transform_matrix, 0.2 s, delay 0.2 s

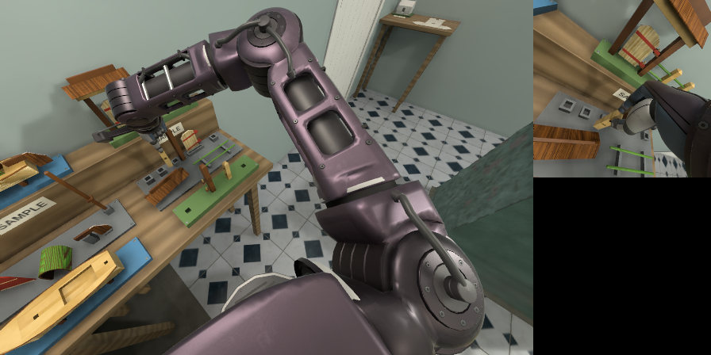R 588 40 929, 1 1 -100, 100 6 1, 3, tips 13 28 105, 13 50 106, 6 38 54, -9 35 49, -18 34 44. Base. Camera 114 -38 1286, 50 -30 -81, -51 -86 0
matrix: -0.063 0.998 0.005 0.588 0.998 0.063 0.005 0.040 0.005 0.005 -1.000 0.929; gripper: 0.003; thumb: 0.013 0.028 0.105; index: 0.013 0.050 0.106; middle: 0.006 0.038 0.054; ring: -0.009 0.035 0.049; little: -0.018 0.034 0.044
base: 0.000 0.000 0.000

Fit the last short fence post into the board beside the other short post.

matrix: 0.232 0.973 0.000 0.565 0.973 -0.232 0.000 -0.005 0.000 0.000 -1.000 0.941; gripper: 0.000; thumb: 0.014 0.036 0.102; index: 0.014 0.041 0.103; ring: -0.009 0.035 0.048
